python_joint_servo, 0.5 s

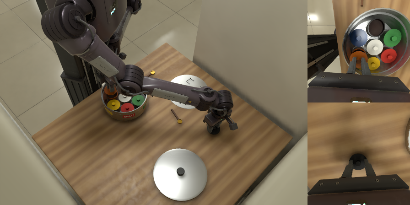R joints 31 -6 -12 46 -6 -78 57, 579 -102 881, 0 0 -100, -60 -80 0, 34. L joints -2 12 -84 110 -5 -97 145, 98 -90 952, 0 0 -100, 84 -55 0, 15. Torso joints 931. Base. Camera 524 -770 2016, -17 52 -84, 95 31 0
right.servo_j([0.546, -0.106, -0.215, 0.804, -0.105, -1.360, 0.990])
right.gripper.move(0.034)
left.servo_j([-0.032, 0.211, -1.462, 1.915, -0.080, -1.700, 2.533])
left.gripper.move(0.015)
torso.move(0.931)
base.move(0.000, 0.000, 0.000)

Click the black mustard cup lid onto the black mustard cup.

left.servo_j([-0.024, 0.217, -1.469, 1.831, -0.070, -1.610, 2.530])
left.gripper.move(0.000)
